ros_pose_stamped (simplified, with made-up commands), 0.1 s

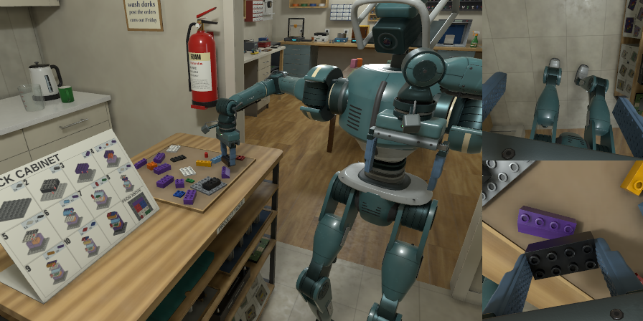R 182 -519 67, 0 0 -100, -36 -93 0, 62. L 393 140 302, 0 0 -100, 0 -100 0, 110. Base. Camera 1041 277 613, -69 -59 -43, -64 77 -1
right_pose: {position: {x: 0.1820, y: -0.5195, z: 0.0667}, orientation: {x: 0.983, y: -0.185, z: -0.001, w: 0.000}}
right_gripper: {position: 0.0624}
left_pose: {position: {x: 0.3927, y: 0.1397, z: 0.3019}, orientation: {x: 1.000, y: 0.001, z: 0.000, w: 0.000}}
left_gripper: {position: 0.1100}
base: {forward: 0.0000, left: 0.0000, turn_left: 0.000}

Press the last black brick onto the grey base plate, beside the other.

right_pose: {position: {x: 0.2021, y: -0.5192, z: 0.0680}, orientation: {x: 0.963, y: -0.268, z: 0.001, w: 0.001}}
right_gripper: {position: 0.0525}
left_pose: {position: {x: 0.3926, y: 0.1397, z: 0.3020}, orientation: {x: 1.000, y: 0.001, z: 0.000, w: 0.000}}
base: {forward: 0.0001, left: 0.0000, turn_left: 0.000}
